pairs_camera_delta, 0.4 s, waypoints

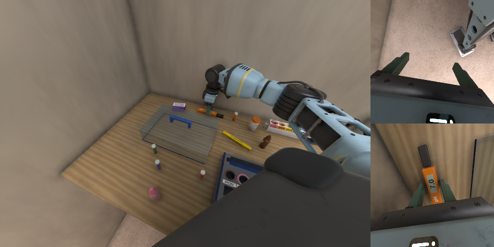R 134 -72 695, 0 70 71, -40 65 -64, 40. L -193 881 424, -14 44 89, 96 28 1, 110. Base. Camera 1269, 0 -70 -71

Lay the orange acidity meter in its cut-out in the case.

R: position x=-1 y=+0 z=+0 grip=-16 | L: position x=+0 y=+0 z=+0 | base forward=+0 left=+0 turn_left=+0.0
